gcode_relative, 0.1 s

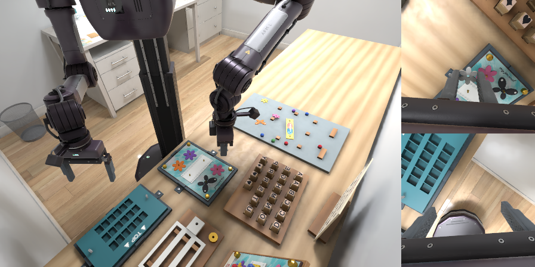R 518 -104 110, 17 -6 -98, -1 -100 6, 110. L 398 290 75, 0 0 -100, 100 -2 0, 29. Base. Camera 876 243 646, -69 -4 -72, 0 100 -5

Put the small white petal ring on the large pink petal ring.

T1 G91 G1 X0.3 Y-0.1 Z-0.2
T2 G91 G1 X13.8 Y-7.1 Z-5.1 A-0.1 B0.0 C-2.1 S23.6
